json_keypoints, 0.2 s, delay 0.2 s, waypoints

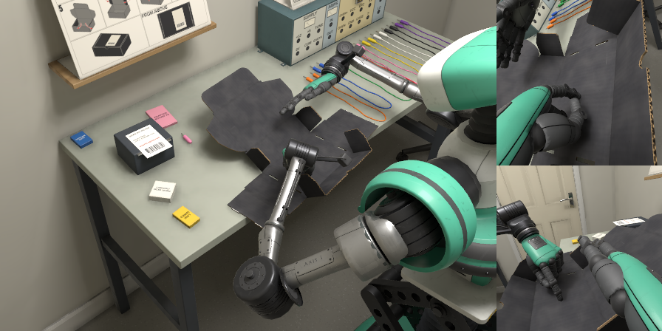R 507 -97 940, -61 49 -62, 44 86 25, 30, tips 56 104 74, 27 143 97, 5 154 102, -17 145 98, -40 123 85. L 431 52 859, 4 0 -100, -64 76 -3, 0, tips 33 -78 94, 29 -110 121, 5 -40 64, -10 -37 58, -21 -37 55. Base. Camera -211 848 1862, 53 -50 -68, -69 -73 0
{"right": {"points": [579.7, -156.2, 1014.8, 495.7, -118.5, 933.8, 517.5, -75.7, 946.4], "thumb": [56.0, 103.7, 74.5], "index": [26.9, 143.1, 97.0], "middle": [4.6, 153.7, 102.2], "ring": [-17.4, 144.6, 97.6], "little": [-39.8, 123.0, 85.4]}, "left": {"points": [425.8, 51.6, 979.3, 424.5, 59.4, 859.1, 437.4, 44.1, 859.7], "thumb": [32.7, -77.7, 94.3], "index": [28.9, -109.7, 121.4], "middle": [5.4, -40.0, 64.1], "ring": [-9.7, -37.5, 58.3], "little": [-21.5, -37.5, 54.5]}, "base": [0.0, 0.0, 0.000]}

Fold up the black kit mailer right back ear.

{"right": {"points": [579.1, -157.3, 1013.3, 495.2, -119.4, 932.5, 516.8, -77.0, 945.0], "thumb": [55.7, 104.0, 74.8], "index": [26.9, 143.0, 97.1], "middle": [4.1, 153.3, 101.6], "ring": [-17.5, 144.5, 97.6], "little": [-39.8, 123.1, 84.3]}, "left": {"points": [427.1, 45.7, 966.5, 420.8, 58.9, 847.0, 433.4, 43.4, 846.3], "thumb": [32.9, -78.2, 94.7], "index": [32.7, -98.7, 124.0], "middle": [5.4, -39.9, 63.8], "ring": [-9.8, -37.8, 58.9], "little": [-21.9, -37.3, 55.2]}, "base": [0.2, -0.2, -0.001]}
